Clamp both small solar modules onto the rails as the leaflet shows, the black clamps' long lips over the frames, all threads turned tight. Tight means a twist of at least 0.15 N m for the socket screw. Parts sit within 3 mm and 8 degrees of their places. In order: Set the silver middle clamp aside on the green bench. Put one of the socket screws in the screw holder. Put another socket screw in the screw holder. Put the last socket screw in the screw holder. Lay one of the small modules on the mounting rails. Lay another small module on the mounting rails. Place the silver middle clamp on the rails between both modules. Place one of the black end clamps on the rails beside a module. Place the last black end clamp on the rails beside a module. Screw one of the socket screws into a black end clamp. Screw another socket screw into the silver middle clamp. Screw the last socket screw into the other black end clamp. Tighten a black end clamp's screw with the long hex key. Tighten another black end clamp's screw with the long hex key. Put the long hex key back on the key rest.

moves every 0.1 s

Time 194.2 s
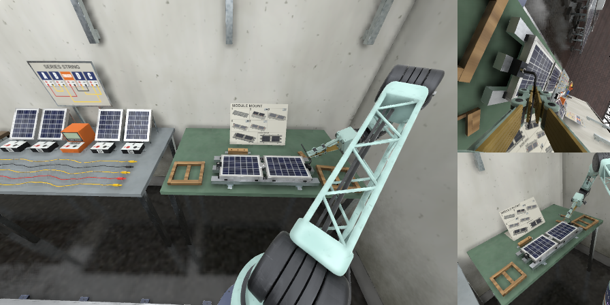C540 R627662438412547494456413478005e641544379

hold
R500503499
R499503500498500500500
R499504501496500499500
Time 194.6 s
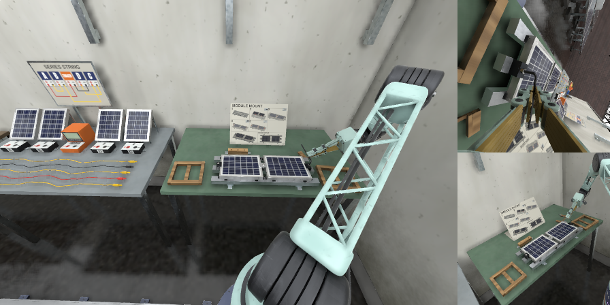C540 R627663438412546494456413479005e641545379

R499504503494500499500
R499504503494501499500
R499504503494501499500
R499503503494501499500
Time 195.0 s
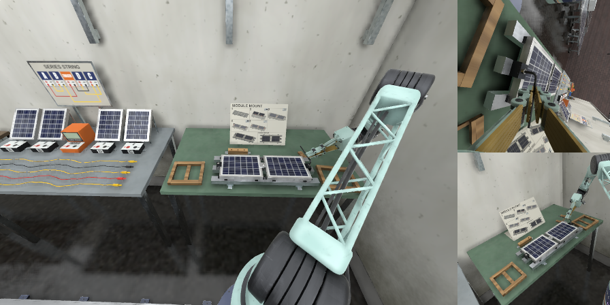C540 R627664439412547489454412488005e639548382

R499503502495501499500
R500503502497501500500
R500503501
hold
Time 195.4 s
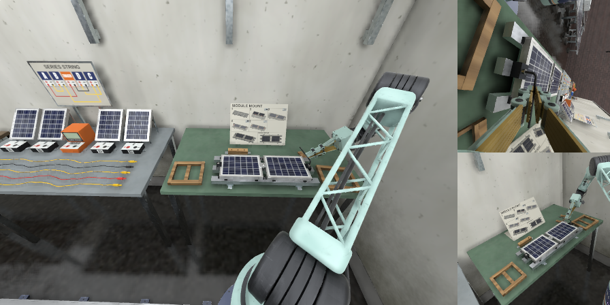C540 R627665440413547487454412493005e639551383

hold
R500500500500500500500
hold
hold
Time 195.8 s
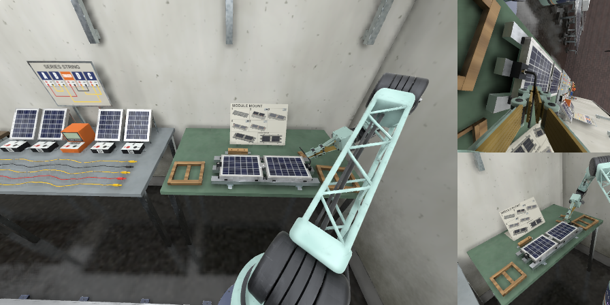C540 R627665439412546486454411494005e639551383

hold
R500500500500500500513
hold
hold
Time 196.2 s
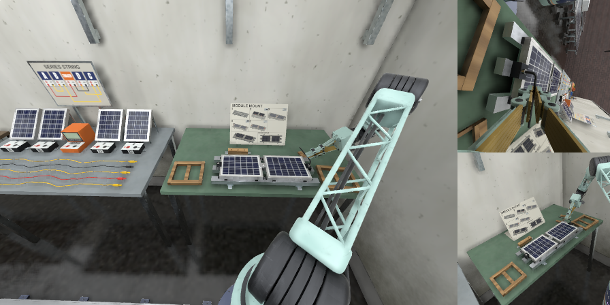C540 R627665439412546486454411494010e639551383

hold
hold
R499500499502500494500
R498499498503500487500
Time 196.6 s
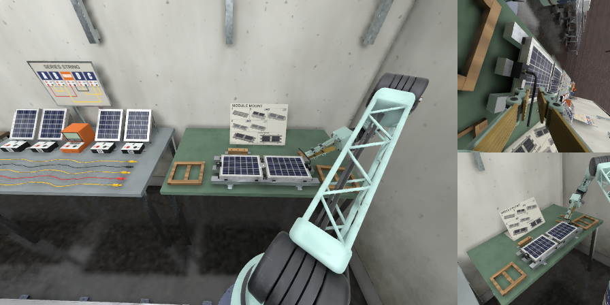C540 R626666439414548487452413493019e638549383

R496496496504500480500
R498498497504500476500
R498497496503500473500
R498497496503499471500
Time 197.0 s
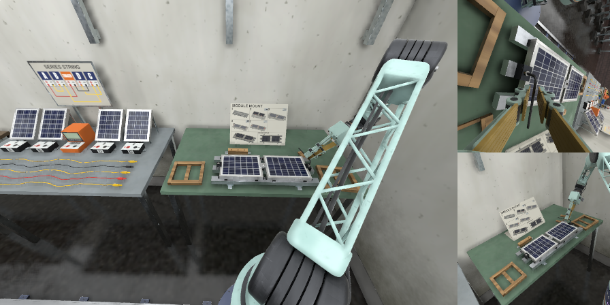C540 R625665438432572491428431489019e627524379

R496497497504499470500
R496498497504499468500
R497499496504499466500
R497500495504499467500
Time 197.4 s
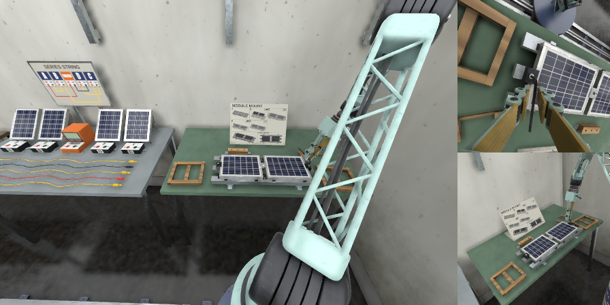C540 R624665436468595496406467486019e606498373

R498500494504500469500
R499502492503500476500
R499504488501499487500
R501505488
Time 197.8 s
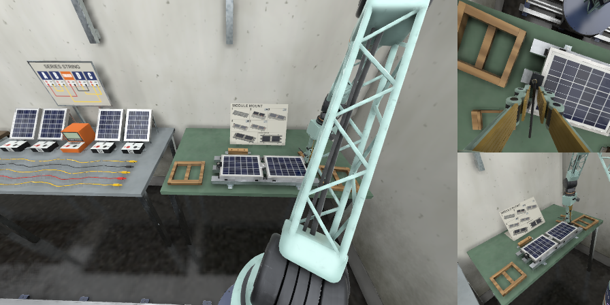C540 R624666432499600501401499485019e591486370

R502503493499500499500
R500500498499500499481
hold
R500501501
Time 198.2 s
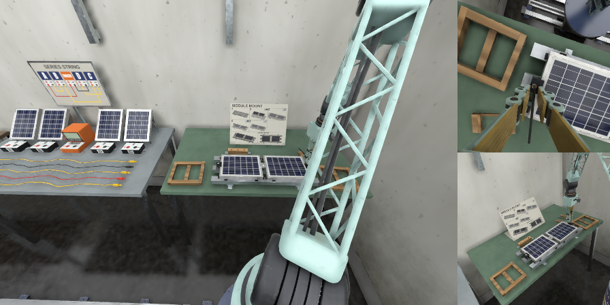C540 R624667431501600501401501485017e590486370

hold
hold
hold
hold
hold
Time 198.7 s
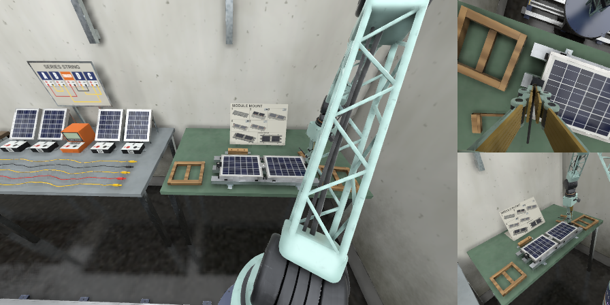C540 R624667431500600500401500485005e590486370

R501500500500504500500
R501500500500509500500
R502500500500514500500
R502500500499517499500
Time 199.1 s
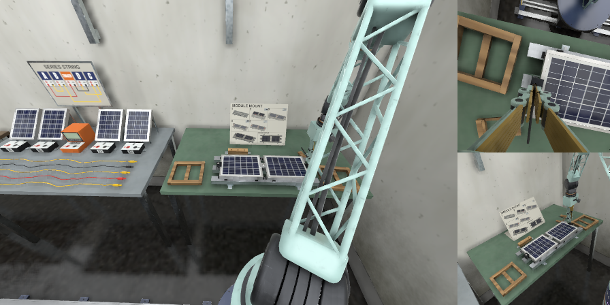C540 R624667431500600501400500499005e591486370

R502500500499519499500
R502500500499519500500
R502500500500517500500
R502500500499513500500
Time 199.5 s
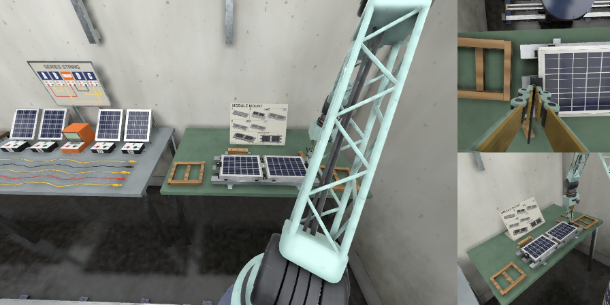C540 R625667430500600501402500522005e591486369

hold
hold
hold
R500500500500499500500
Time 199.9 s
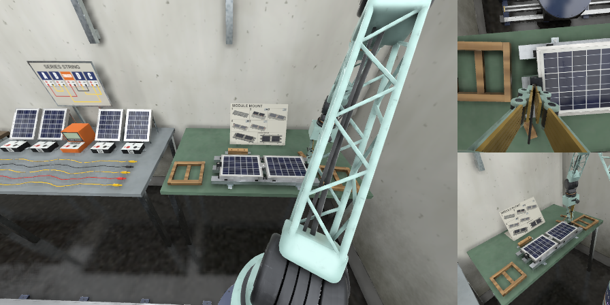C540 R625667430500600501403500524005e591486370

R500500500499496500500
R500497500499495500500
R498492500499493500500
R492483500501487500500
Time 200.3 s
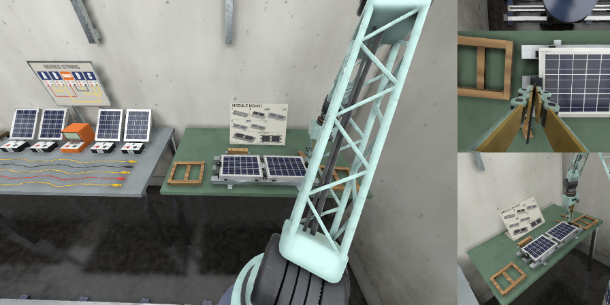C540 R624665431500600500401500515005e591486369

R482478500502480501500
R466482499502472502500
R453486499502466504500
R444491499502464504500
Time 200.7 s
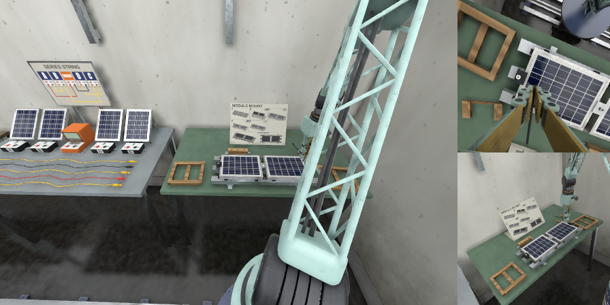C540 R609657430497600503404498472005e583478365

R441493499502463505500
R439496499502463505500
R439497499502463505500
R440499499502463505500
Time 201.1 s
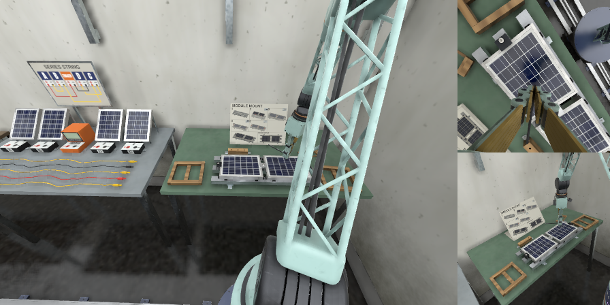C540 R583656430492600503433497426005e570474364

R441502499502463506500
R443504499503463506500
R446506499504463506500
R457510500504467505500
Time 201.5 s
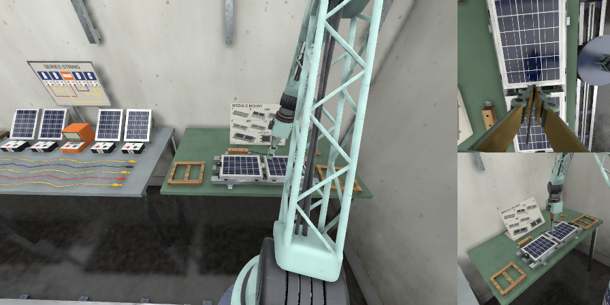C540 R560657429486599501481498402005e559473367

R470515500503473505500
R484516500502484504500
R495512500
R500506500
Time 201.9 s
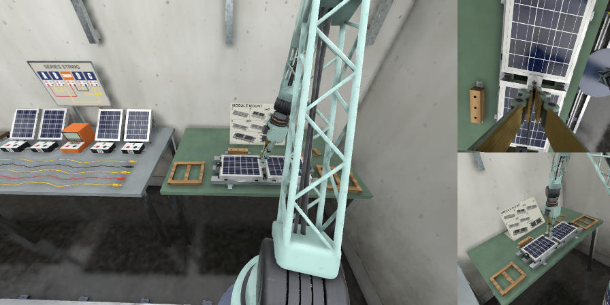C540 R554663429483598500501500400005e556477372

R501502500500500501500
hold
hold
R500502500500500501500
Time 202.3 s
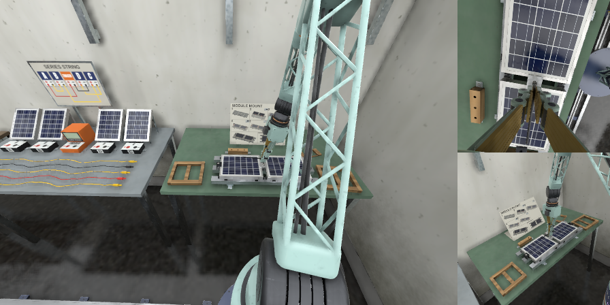C540 R554663429482598500501500400005e557477372

R501504500
R501505500
R500504500500500501500
R500503500
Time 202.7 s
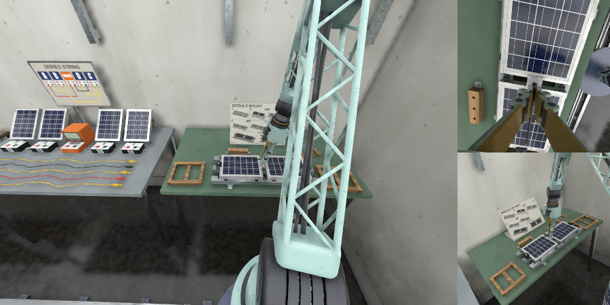C540 R554665429481598500501500400005e558478373

R501502500
hold
R501501500500500499500
R500500500500500497500
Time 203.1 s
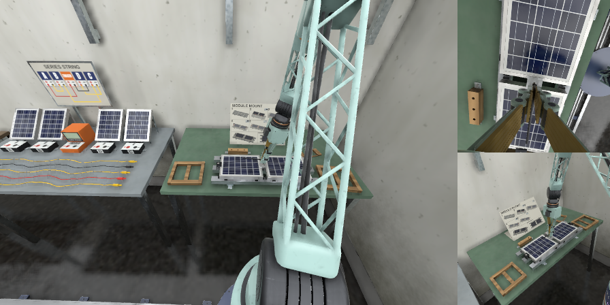C540 R554665429481598500501500400005e558479374

R499500500500500494500
R498501500500500493500
R497501500501500495500
R497501500501500496500
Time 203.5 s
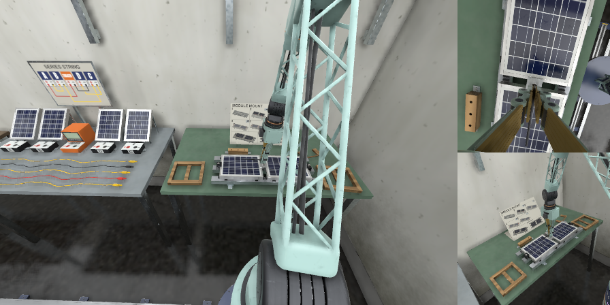C540 R554666429493600501501501400005e551477374

R498501500500501497500
R498502501499501497500
R498502501499500498500
R498503500
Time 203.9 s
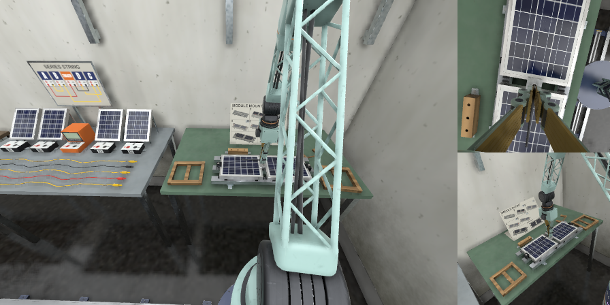C540 R553666430500600499501499400005e547477374

R499503500
hold
hold
hold
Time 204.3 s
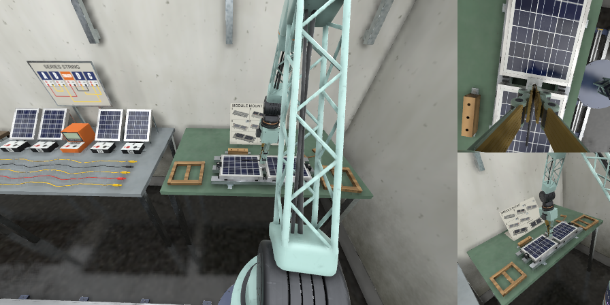C540 R553666430499600499501499400005e548478374

R499501500501504501500
R499501501501508502500
R500501501500514501500
R500501502499518500500
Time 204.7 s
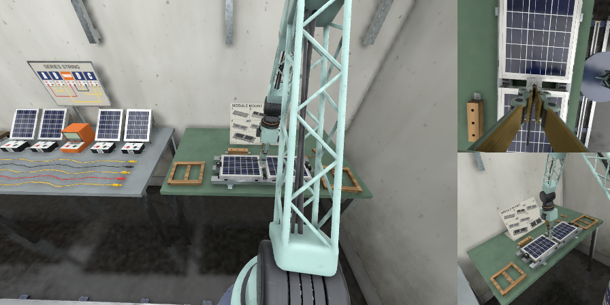C540 R553666430498600500487500401005e548478374

R500501502500519501500
R500501502500519501500
R500501502500517500500
R500501502500513499500
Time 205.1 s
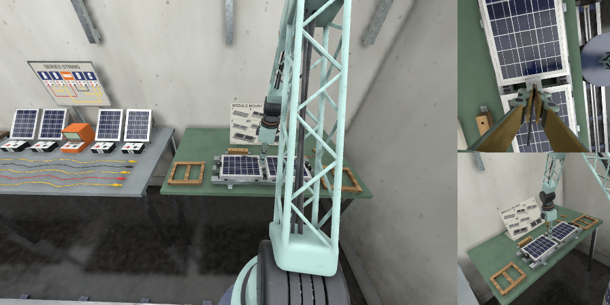C540 R553666430499600501465501406005e548478374

R500501501500508501500
hold
hold
hold
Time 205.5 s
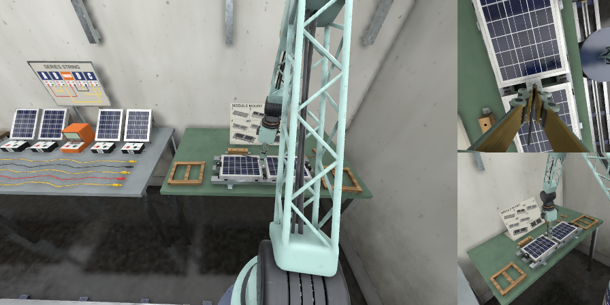C540 R553666431497600502462500408005e549478374

R499501500500498499500
R499500500500495501500
R499497500500495501500
R498492500500495500500
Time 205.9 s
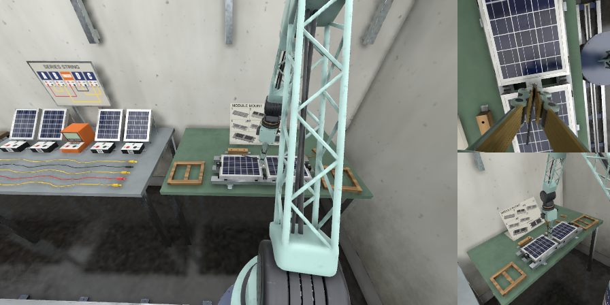C540 R553666430497600501467500405005e548477374

R487483500501496501500
R474477500502498503500
R458480500502498504500
R445487500502496505500
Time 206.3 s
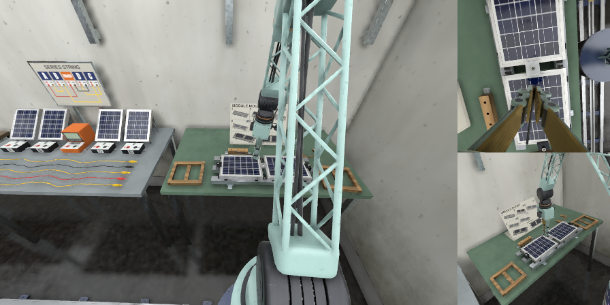C540 R540658431494600504471502404005e543472368

R439493501501495505500
R438494501501495506500
R437497502501495507500
R437499501501495507500
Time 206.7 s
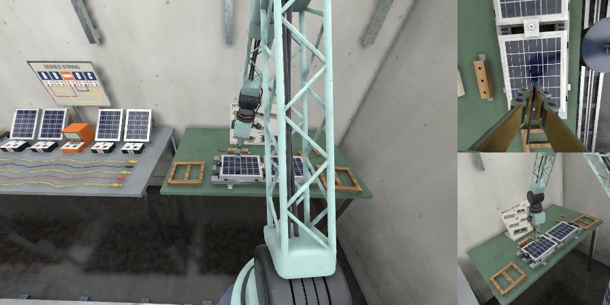C540 R513656431489599505478502402005e529471366

R438502502501495507500
R440505502500495507500
R447511501500497507500
R457517500499498507500
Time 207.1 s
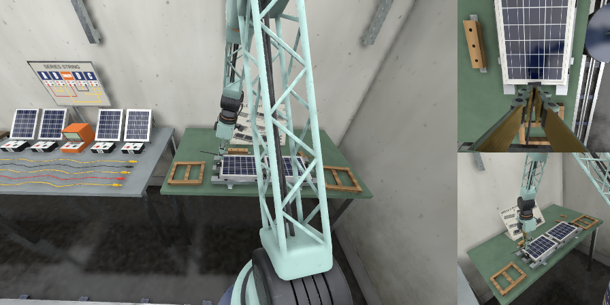C540 R490659431483598504483501401005e517473368

R476516501
R492512501
R500505501
R501502501
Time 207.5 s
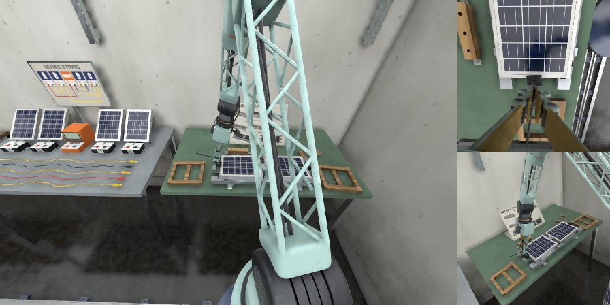C540 R486663431479598504484500401005e514477372

hold
hold
R501502500500500499500
R500504501500500498500
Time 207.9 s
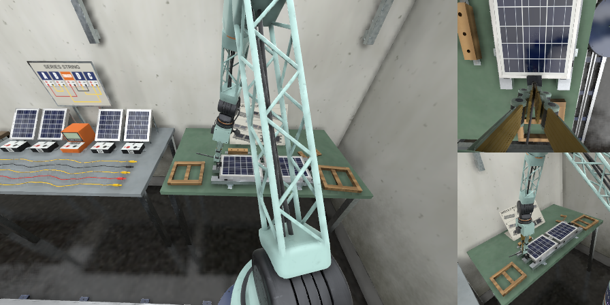C540 R486664432480598504484500401005e514477373

R500505501
R500504500
R501502499
R501502499
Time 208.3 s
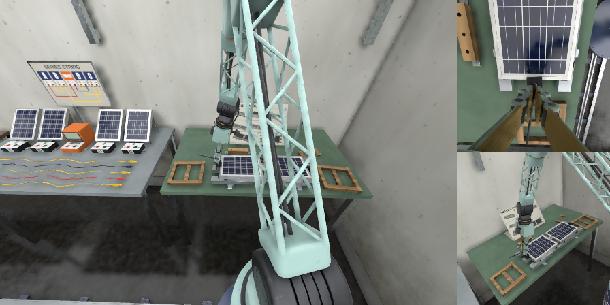C540 R486665432481598504484500401005e514478374

R501502500
R501501500499500499500
R500500500499500497500
R499501500500500495500
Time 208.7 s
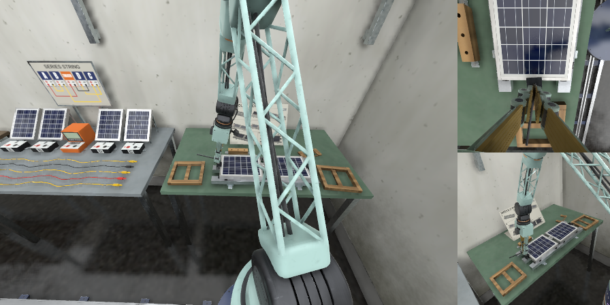C540 R486666432484599502484499401005e513479374

R498501500500500494500
R497501500500500494500
R497501500499500495500
R497502500500500496500
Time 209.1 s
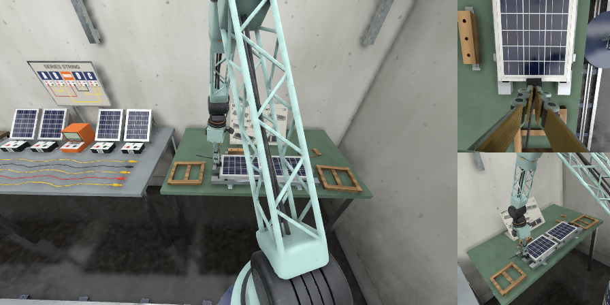C540 R485666432495600501484500401005e506480374

R498502501500500497500
R498502501500500498500
R499502500
R499502500
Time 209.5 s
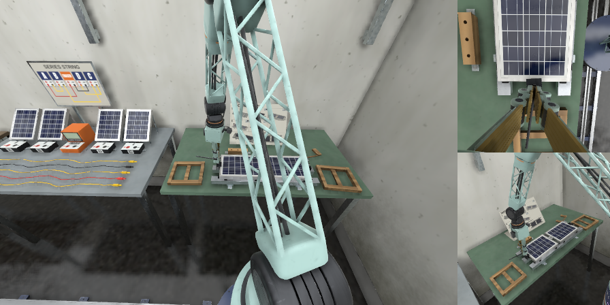C540 R485667432498600500484500401005e503481374

hold
hold
R499502501500504500500
R499501501501509501500
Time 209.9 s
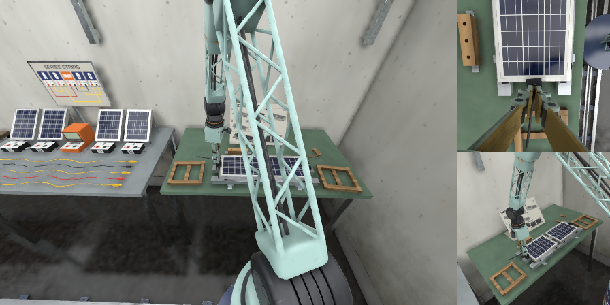C540 R485667432499600500481500402005e503481374

R499501502500514501500
R500501502500518502500
R500501502501519501500
R500501502501519501500
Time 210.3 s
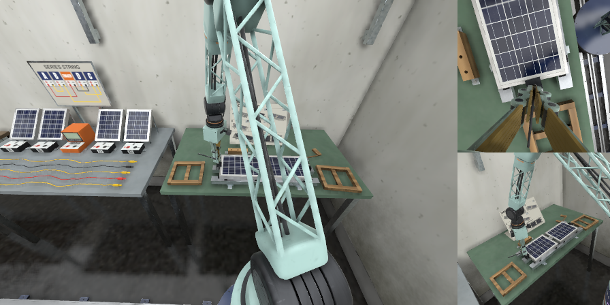C540 R485667433499600501458501409005e503481374

R500501502500517501500
R500501502500513502500
R500501501501508502500
hold
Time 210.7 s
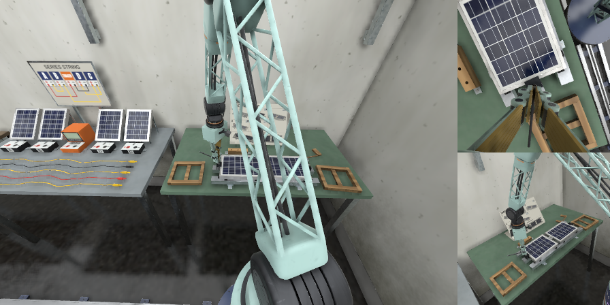C540 R485667433499600502447501415005e503481374

hold
R499501501500499501500
R499501500500496501500
R499501500500495501500
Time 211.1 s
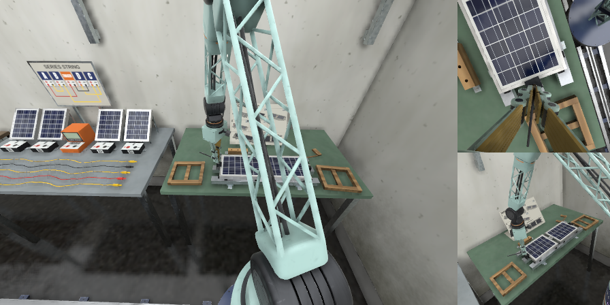C540 R485667433499600501450500413005e503481374

R500501500500494502513
hold
hold
hold
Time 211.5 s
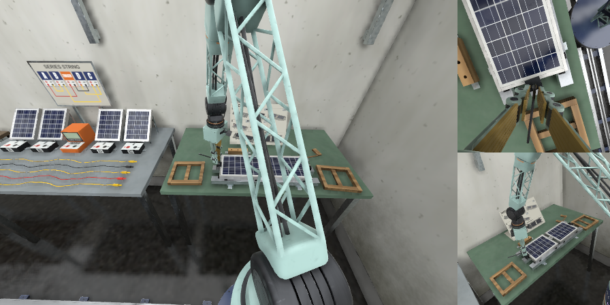C540 R485667433498600501454500411019e504481374

R499500501500500499500
R494498503498500496500
R489496506496500495500
R488495507491500498500
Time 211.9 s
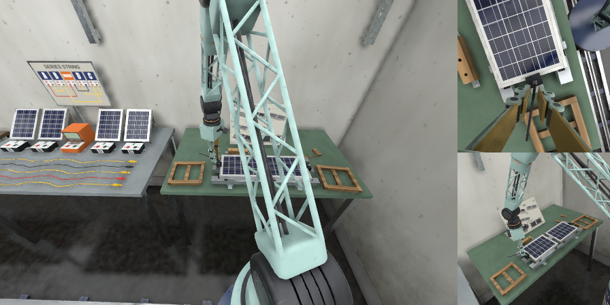C540 R482666434502600497454498411019e501482375

R490496507485500505500
R494498507479501510500
R497500506475501514500
R498501505474501515500
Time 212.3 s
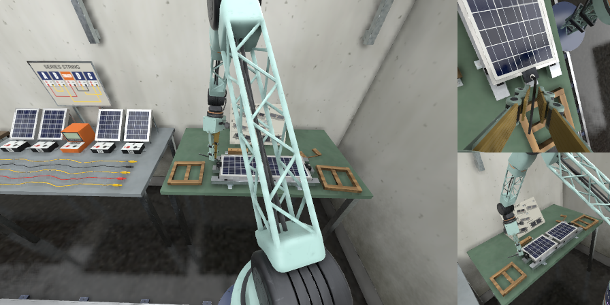C540 R480665437489594467455466417019e505493387

R499502505474502516500
R498502504474502515500
R499502505474502514500
R499503503475502514500
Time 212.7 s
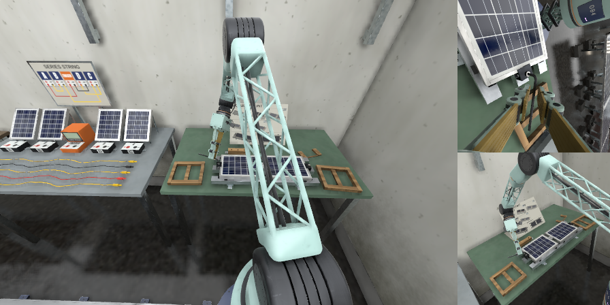C540 R479665439473573438463432436019e514517406

R499503503476502514500
R499503503479502512500
R499503502483502510500
R500501500489501507500
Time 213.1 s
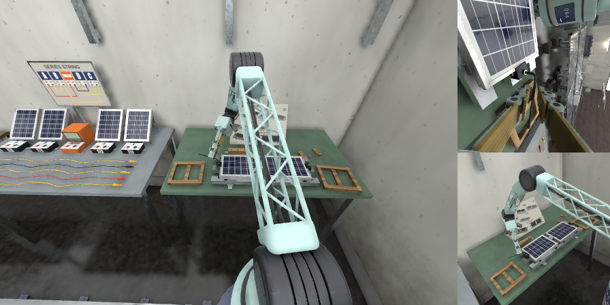C540 R479666440463550422473414457019e519541419

R500501500494501504500
R500500500498501502481
hold
R500500500
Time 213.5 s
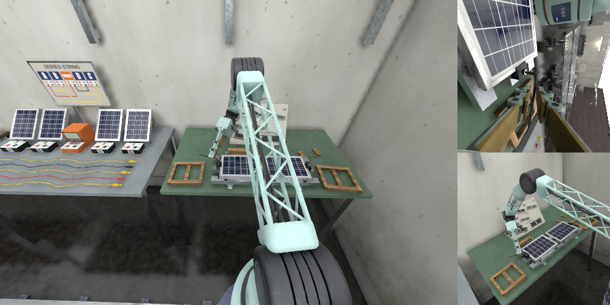C540 R479666440461547421475412460009e520546421

hold
hold
hold
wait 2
R500497500
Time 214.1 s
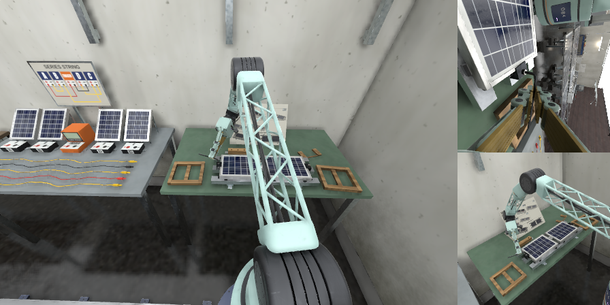C540 R479666440461547421475412460005e520546421

R500493500
R504483500
R511473502501502500500
R532469505501505500500
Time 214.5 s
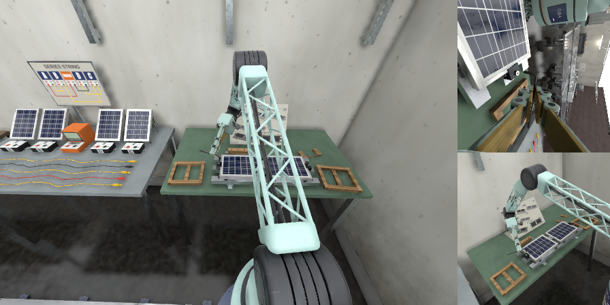C540 R481659440461547421475412460005e522540419

R551473509501510499500
R560482510497519492500
R557489509492526485500
R550494509489530480500
